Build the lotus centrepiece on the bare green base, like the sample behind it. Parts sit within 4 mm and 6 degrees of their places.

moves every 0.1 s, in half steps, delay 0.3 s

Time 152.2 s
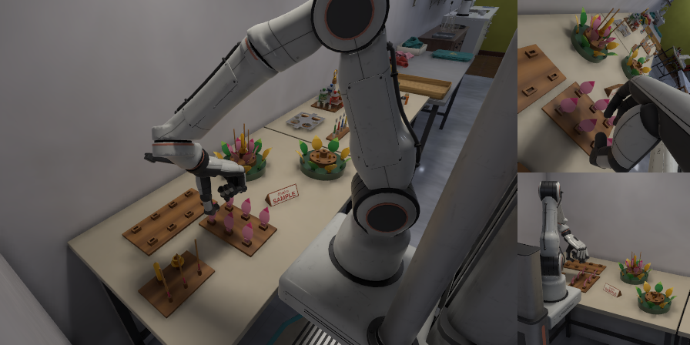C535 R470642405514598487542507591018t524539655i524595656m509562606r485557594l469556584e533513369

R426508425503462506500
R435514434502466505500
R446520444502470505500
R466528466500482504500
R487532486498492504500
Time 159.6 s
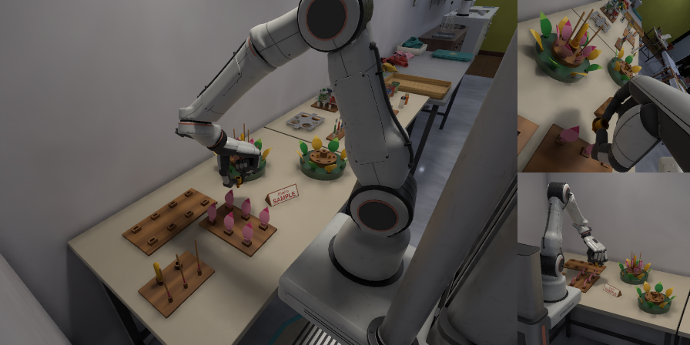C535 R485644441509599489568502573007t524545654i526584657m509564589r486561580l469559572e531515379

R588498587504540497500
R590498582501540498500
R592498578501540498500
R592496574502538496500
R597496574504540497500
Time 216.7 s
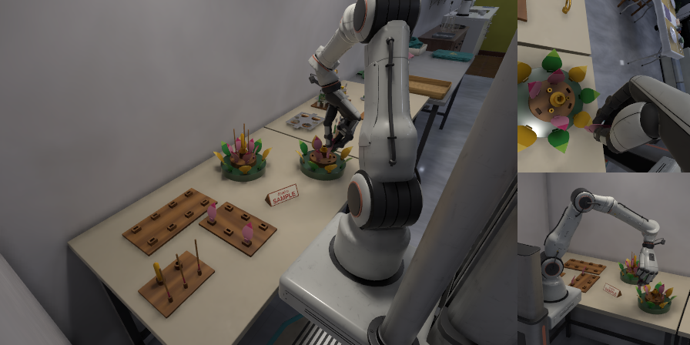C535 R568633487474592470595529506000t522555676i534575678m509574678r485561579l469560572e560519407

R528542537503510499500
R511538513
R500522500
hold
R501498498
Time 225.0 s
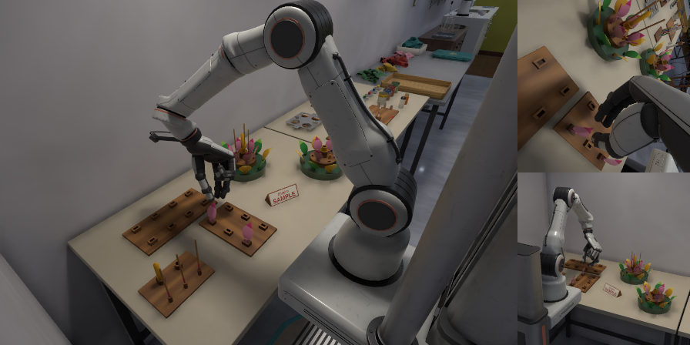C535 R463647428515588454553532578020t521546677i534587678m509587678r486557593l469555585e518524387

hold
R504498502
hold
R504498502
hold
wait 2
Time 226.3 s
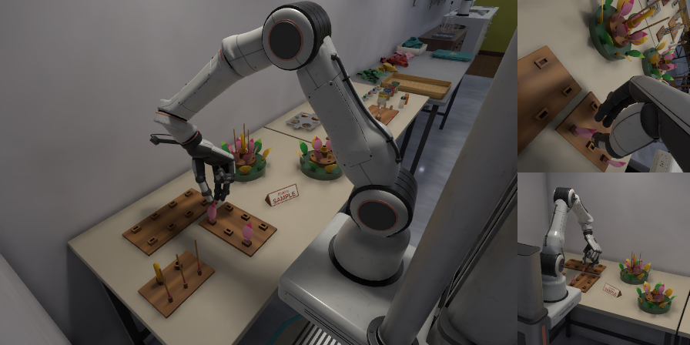C535 R462651427514588454553533578020t521546677i534587678m509587678r486557593l469555585e515526388

R497514494t500505500i500495500m500494500
Rt500504500i500495500m500494500
R503498499t500504500i500495500m500494500
Rt500504500i500495500m500495499
Rt500505500i500495500
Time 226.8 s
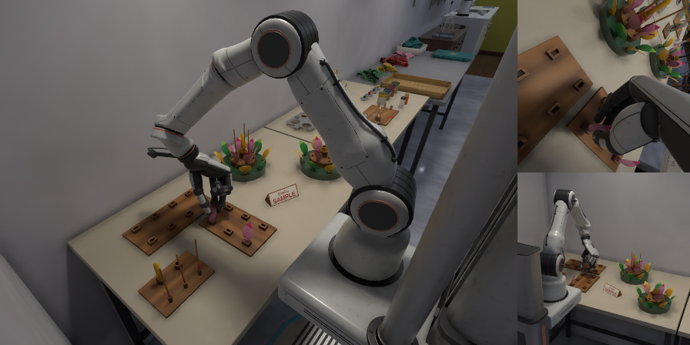C535 R460659424514588454553533578009t522551677i534583678m509581678r486557593l469555585e512528388

Rt499500500i500495500m500499500
Rt500504498i499499499m499497498l501500499
Rt501509496i499498498m499494497r500501497l501501497
Rt501514495i498497498m499493496r500500496l501501496
Rr500500496
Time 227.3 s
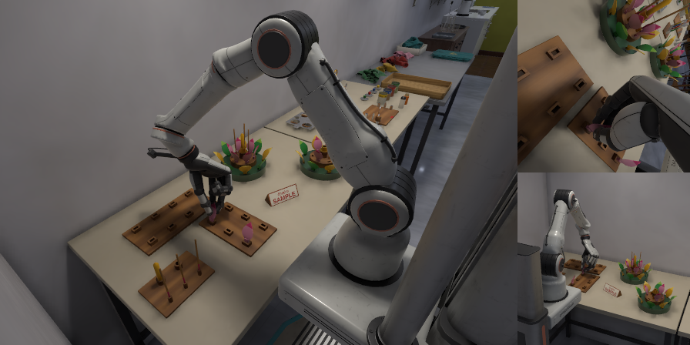C535 R460659424514588454553533578000t521554677i534576678m510576679r486557593l469555585e512528388

R502496501r500500496l501501496
R502484501r500501496
R503466499r500501496l501501497
R503450499r500501496l500501497
R506438501500502500500
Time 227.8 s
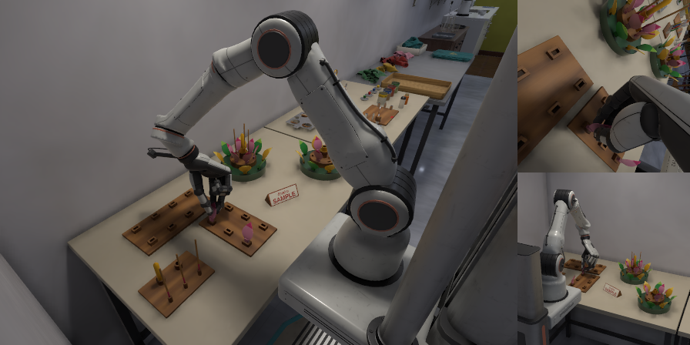C535 R460658424514588454553533578000t521556676i533576678m509575678r486557588l470557579e512528388

R524426506498510499500m500494498r500501496l500501497
R545418513498518499500
R572430518500530500500r500501497l500501497
R596452524501540498500
R610474527499546497500m499494497r499502498
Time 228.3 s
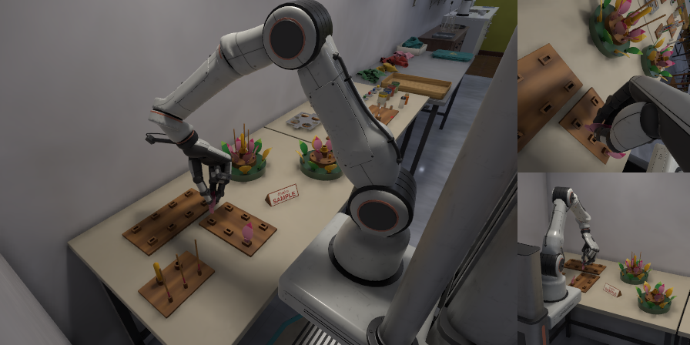C535 R462645424512588454556533576000t521556676i533576678m509575678r486558583l469558576e519523386

R617486528499550497500
R619494531499552497500
R618498533499552497500
R619502536498552495500
R615502538498552495500
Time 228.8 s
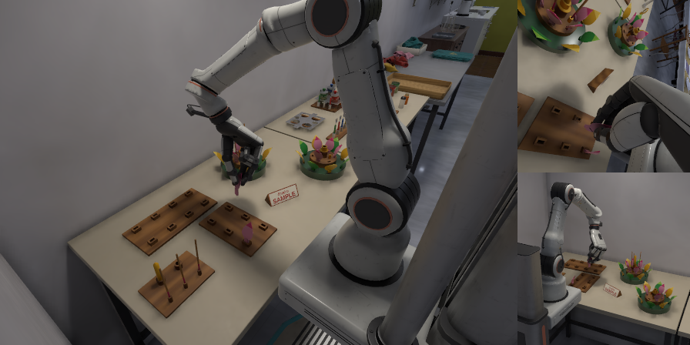C535 R485633431494588453580533551000t522556676i533576678m509574678r486560580l469559573e536514384

R613500544500552496500
R608500548500552496500
R607502554500552496500
R604502560500552496500
R598502563500552496500
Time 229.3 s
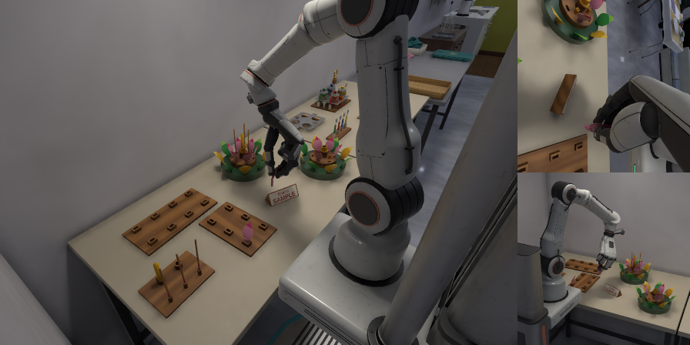C535 R517633443471588462595533503000t522556676i533576678m509574678r485560580l469559573e550511386

R593502567500552496500
R590502574499552497500
R584500576499550497500
R582502577499550497500
R579502578500548496500t500511496r500501499
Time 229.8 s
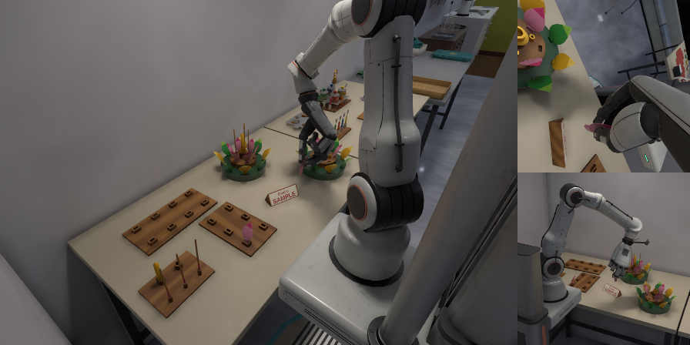C535 R540633459458588477587531461000t522556676i533576678m509574678r485560580l469559573e556514394

R574506575499546497500
R568512572501546498500
R561526564501540498500
R550534551503532499500
R527538530503520499500
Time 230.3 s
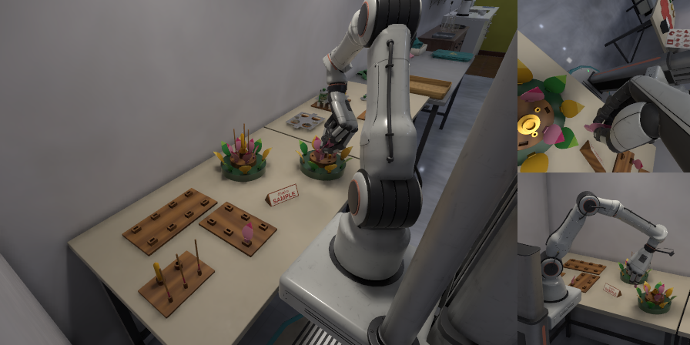C535 R561633481453588496561528426000t522556676i533576678m509574678r486561579l469559573e565522411

R511536510503508499500
R500522500
R499508497
R499498497
hold
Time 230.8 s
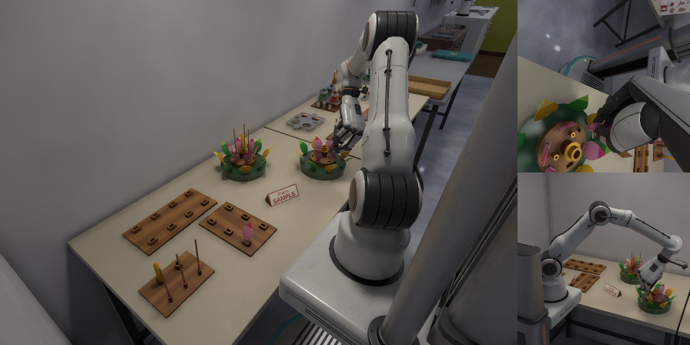C535 R572643494454589507541528413000t522556676i533576678m509574678r486561579l469559573e572532423

hold
hold
R497498496
R496498495
hold
hold
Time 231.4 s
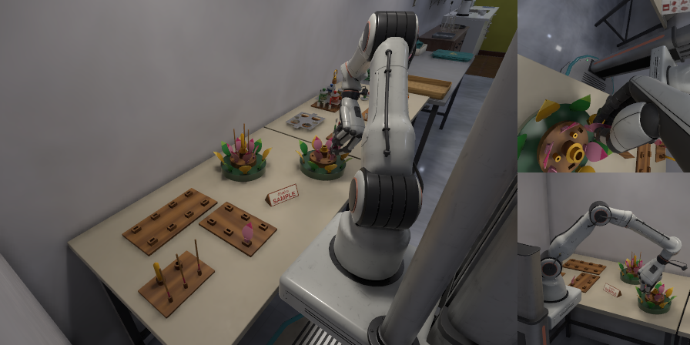C535 R572643494454589508541528413000t522556676i533576678m509574678r486561579l469559573e571531422

Rt499511497
hold
R500498500
R501500503501498498500
R499500506501496498500
R498500508501494498500
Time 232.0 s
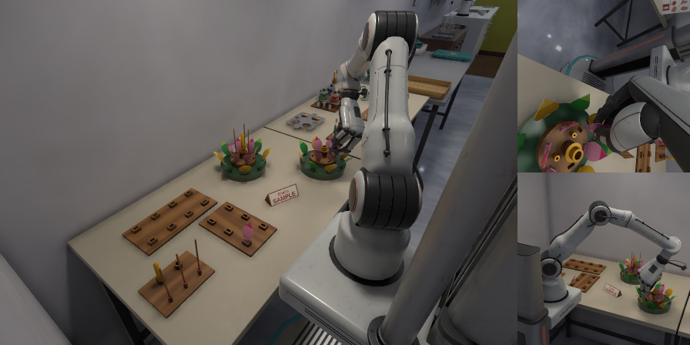C535 R572643493454589508541528413000t521556676i533576678m509574678r486561579l469559573e571531422

R499500506499494497500
R499500506501496498500
R499498506501496498500
R499500506502494496500
R498502504
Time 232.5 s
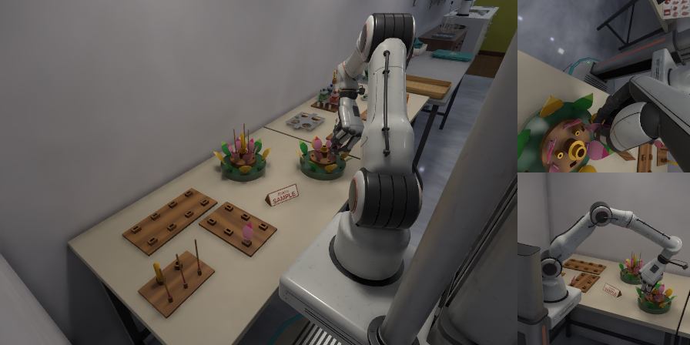C535 R572644495456589506545528415000t521556676i533576678m509574678r486561579l469559573e571533424

R498504499
R497506496
R497506494
R497506494
R497506494
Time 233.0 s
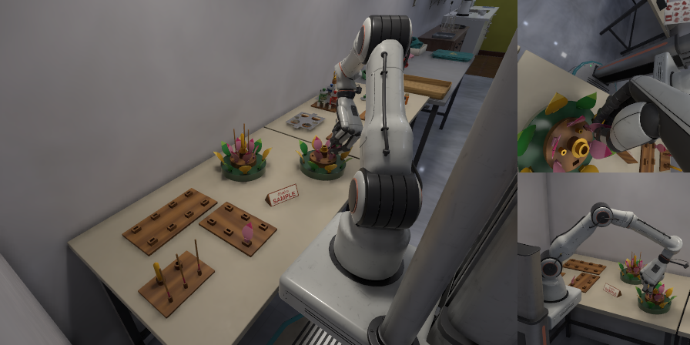C535 R572645497457590505548528417000t521556676i533576678m509574678r486561579l469559573e570534425

R497506494
R496506495
R497506496
R501508498
R503508499
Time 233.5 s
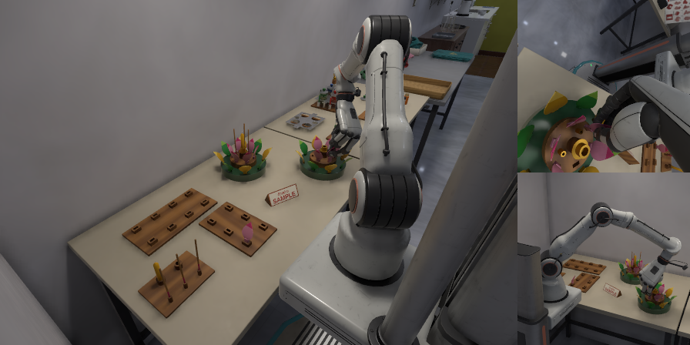C535 R571647496457590505548528417000t521556676i533576678m509574678r486561579l469559573e570534425

R500508500
R498506499
R499502497
hold
R501498498
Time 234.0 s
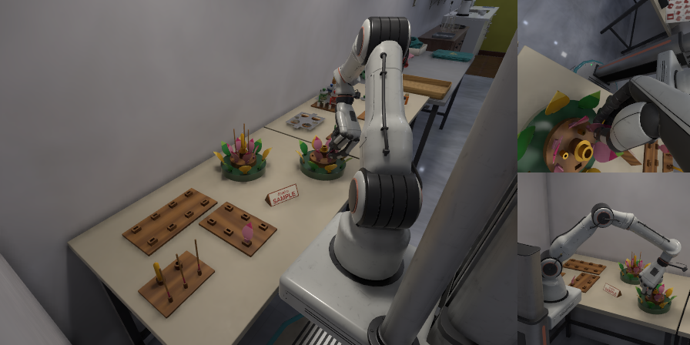C535 R571649496457590505548528417000t521556676i533576678m509574678r486561579l469559573e570535426

hold
Rt499506498i500498499m500497498
R500498496t500501500i500499500m500499500
Rt500499500i500501500m500501500
R500498496t500498500i500502500m500501500
R500498496t500498500i500503500m500502500
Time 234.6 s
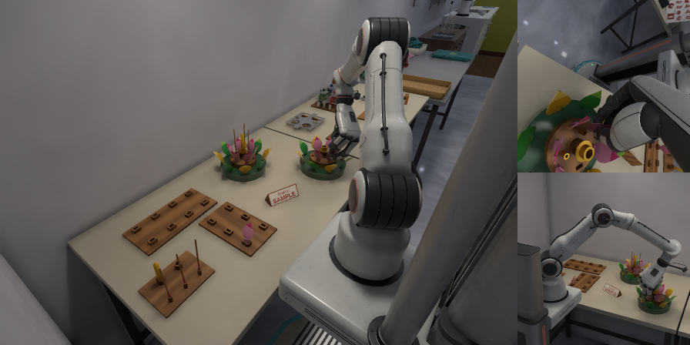C535 R571650496457590505548528417000t521556676i533577678m509575678r486561579l469559573e570535426

Rt500498500i500503500m500503500
Rt500494500i500506500m500509500r500498503l500499502
Rt500495500r500497509l501497507
Rr500499507l500498505
Rt500499500r500499504l501498508
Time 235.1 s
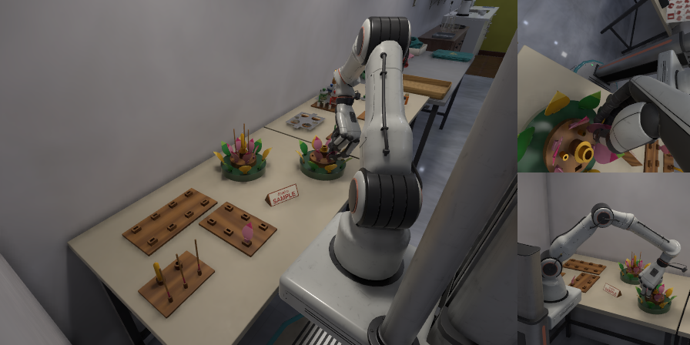C535 R571650496457590505548528417005t521553677i533580678m509578678r486561579l469559573e570534426

R501492494r500500503l501499506
R504480488l501498504
R508468481r500500503l501500502
R508458477r500500503l501500501
R497456471500494500500r500500503
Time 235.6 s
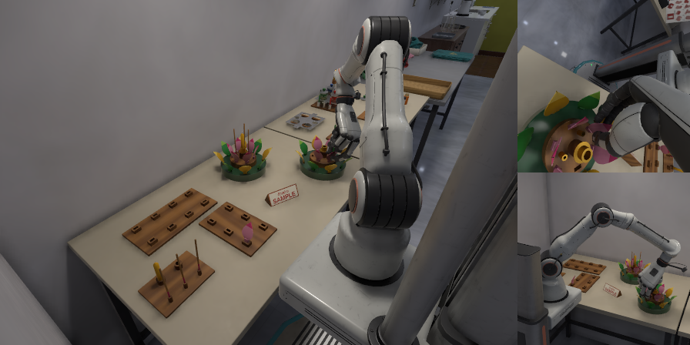C535 R571649495457590505548528417015t521548677i533585678m509585678r486558588l469556583e570534425

R471468464500478500500r500500503
R444482461500464500500t500498500i500503500m500502500
R421492461501454498500r500499502
R412500460501448498500t500498500
R408502456501446498500
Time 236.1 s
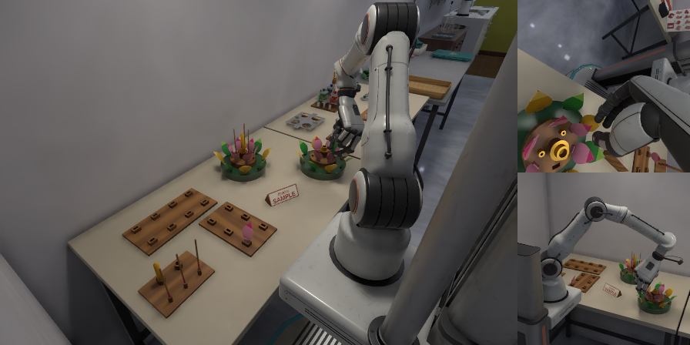C535 R569640488456590501556529423015t521548677i533585678m509585678r486558593l470556584e568527418

R409502454502446501500
R411502451502446501500
R414502445502446501500
R415502439502448501500
R418502432501448503500
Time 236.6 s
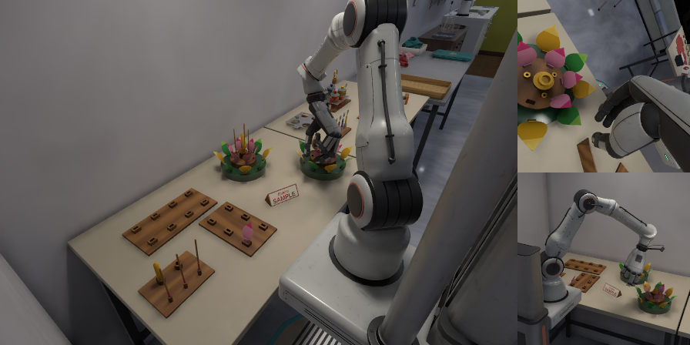C535 R545641475461590482586529459020t521546677i533588678m509587678r486557594l470556584e556521408

R423502428501448503500
R427500423501450503500
R433500417501452503500
R436502412501452503500
R439502409500452504500
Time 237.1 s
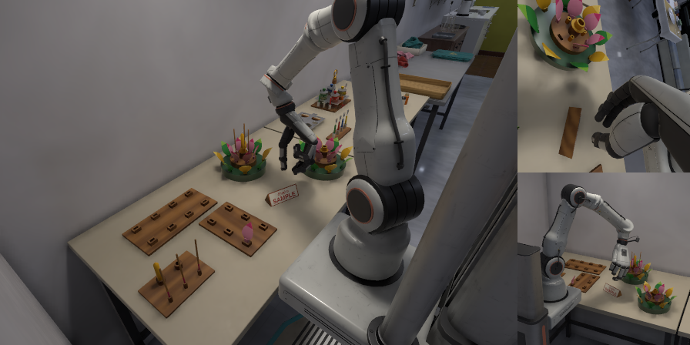C535 R524642457474591467595530506020t521546677i533588678m509587678r486557594l470556584e548515396

R443502407500454504500
R444502405500456504500
R446502406498456504500
R449504408498456504500
R453504414498460504500
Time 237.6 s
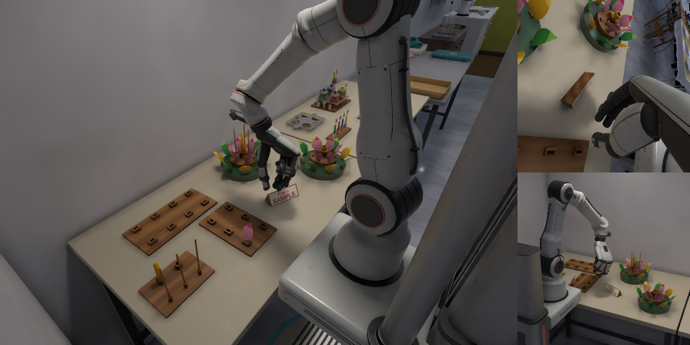C535 R508643432490591460583530548020t521546677i533588678m509587678r486557594l470556584e547511380

R455506422498466504500
R466510441498474504500
R479518462496484503500
R492518485496492503500
R497510496
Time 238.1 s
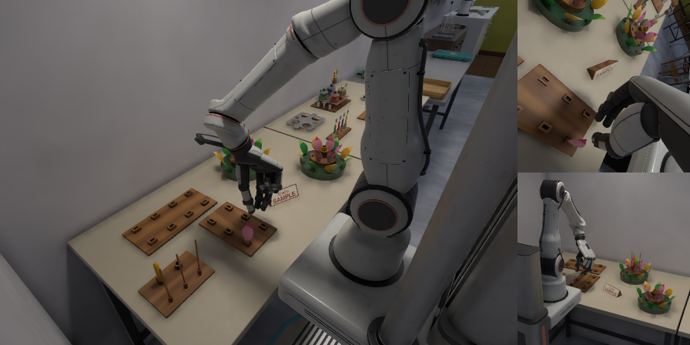C535 R495644409504591459559531575020t521546677i533588678m509587678r486557594l470556584e548509371

hold
hold
hold
hold
hold
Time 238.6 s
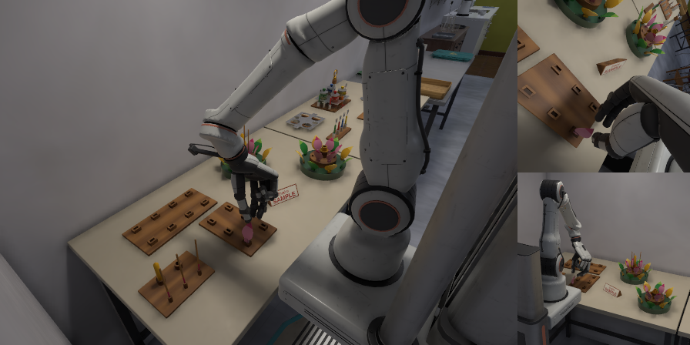C535 R493647405506591458554532578020t521546677i533588678m509587678r486557594l470556584e546509370

R503500504
hold
hold
R502498501
hold
R502500501
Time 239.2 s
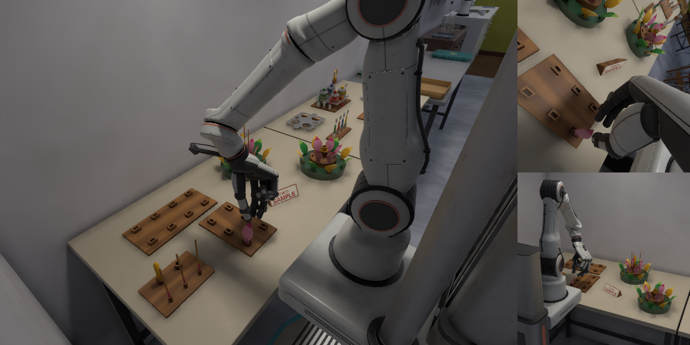C535 R493647406505591458554532578020t521546677i533588678m509587678r486557594l470556584e546509370

R498512495
R495526488
R492536485
R490540485t500503500i500498500m500497500
R491536486t500505500i500496500m500494500
R492526489t500505500i500496500
R497514494t500505500i500495500m500494500
